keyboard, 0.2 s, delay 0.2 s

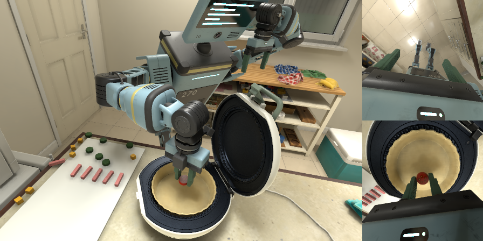R 42 461 398, 1 100 0, 84 -1 -54, 31. L 334 261 851, 0 100 0, -85 0 -53, 110. Base. Camera 571, 4 55 84, 100 -7 0

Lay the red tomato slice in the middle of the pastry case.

R> d1 f17 x1
